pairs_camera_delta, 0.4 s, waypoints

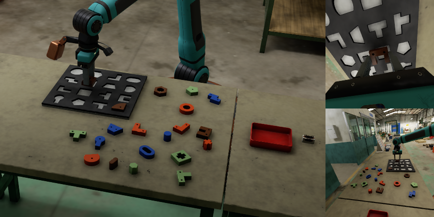R -277 -115 1908, -6 84 54, -21 52 -83, 49. Camera 1040, 6 -83 -55

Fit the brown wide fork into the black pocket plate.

position x=-4 y=-14 z=+66 rotation rx=+0.1 ry=-0.8 rz=-0.6 grip=-10
